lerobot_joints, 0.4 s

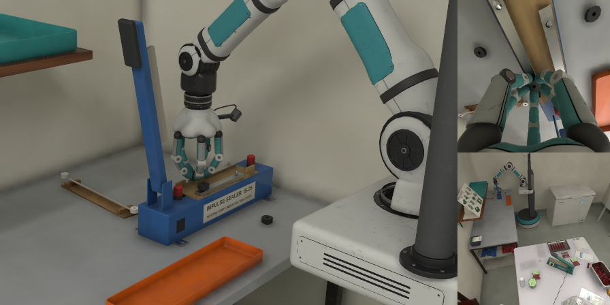R joints 5 32 100 0 48 -113, 608 -45 899, 0 -1 -100, -32 95 0, 19, tips 0 -18 145, 17 -6 146, 11 14 146, -9 14 145, -16 -5 145. Torso joints 650. Base. Camera -454 1107 1498, 61 -72 -33, -75 -66 5
{"j1.pos": 4.6, "j2.pos": 32.5, "j3.pos": 99.6, "j4.pos": -0.4, "j5.pos": 47.9, "j6.pos": -113.1, "grip.pos": 12, "thumb_x.pos": 0.0, "thumb_y.pos": -17.9, "thumb_z.pos": 145.5, "index_x.pos": 17.0, "index_y.pos": -6.3, "index_z.pos": 145.9, "middle_x.pos": 11.0, "middle_y.pos": 14.4, "middle_z.pos": 146.1, "ring_x.pos": -9.3, "ring_y.pos": 13.9, "ring_z.pos": 145.4, "little_x.pos": -15.9, "little_y.pos": -5.0, "little_z.pos": 145.2, "t1.pos": 649.7, "forward.pos": 0.0, "left.pos": 0.0, "turn_left.pos": 0.0}

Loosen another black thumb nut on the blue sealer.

{"j1.pos": 4.6, "j2.pos": 32.3, "j3.pos": 99.7, "j4.pos": -0.2, "j5.pos": 47.9, "j6.pos": -161.0, "grip.pos": 4, "thumb_x.pos": 0.0, "thumb_y.pos": -18.0, "thumb_z.pos": 145.5, "index_x.pos": 17.1, "index_y.pos": -6.4, "index_z.pos": 146.0, "middle_x.pos": 10.8, "middle_y.pos": 14.4, "middle_z.pos": 146.2, "ring_x.pos": -9.8, "ring_y.pos": 13.5, "ring_z.pos": 145.4, "little_x.pos": -15.9, "little_y.pos": -5.0, "little_z.pos": 145.2, "t1.pos": 649.8, "forward.pos": 0.0, "left.pos": 0.0, "turn_left.pos": 0.0}
